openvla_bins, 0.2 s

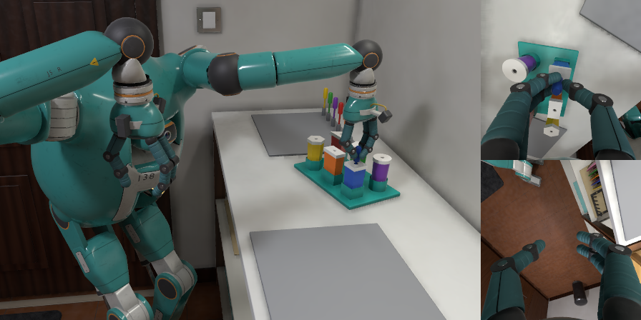R -167 38 754, -1 90 43, 95 14 -27, 48, tips 0 -33 145, 12 32 147, -12 33 146. L 282 -18 1071, 4 88 47, -86 27 -43, 3, tips 0 9 145, 12 -8 146, -12 -15 146. Base. Camera 1434, 1 -90 -44

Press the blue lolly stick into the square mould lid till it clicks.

128 128 128 128 128 128 98 128 128 128 128 128 128 128 128 128 128 134 131 128 128 128 0 128 128 128 128 128 128 128 128 128 128 128 128
